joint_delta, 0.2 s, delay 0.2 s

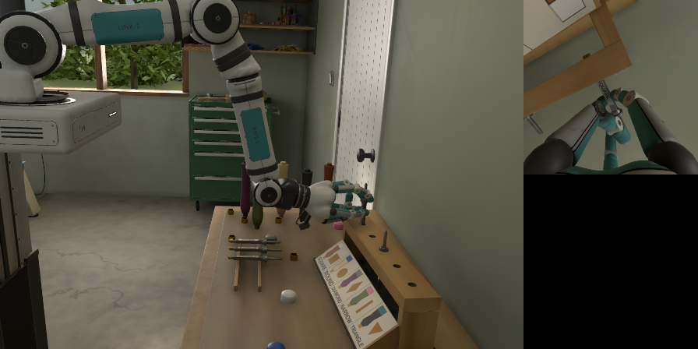R joints -19 73 93 11 -63 -12, 764 191 1027, 96 14 -23, 20 19 96, 54, tips 0 28 100, 9 -2 148, 23 31 146, -23 31 146, -11 -4 149. Torso joints 938. Base. Camera 494 -889 1418, 1 96 -27, 100 -1 3

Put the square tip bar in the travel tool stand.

R500520484499497501500t500500500i487502493m500501501r500501501l512501494
